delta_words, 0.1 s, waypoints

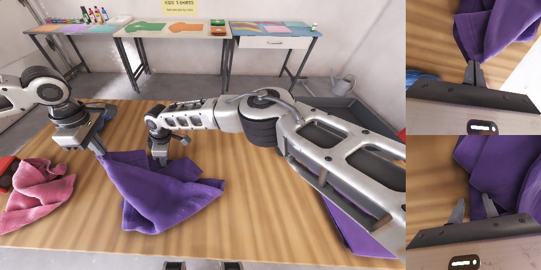R -148 493 323, -10 99 0, 5 1 -100, 40. L -302 363 266, 0 100 0, 3 0 -100, 2. Base. Head 0 48. Camera 519, 0 74 67, 100 0 0

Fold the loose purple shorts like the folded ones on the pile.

R down 5 tipaway 0 L right 1 tipaway 0 close 1 B500500500
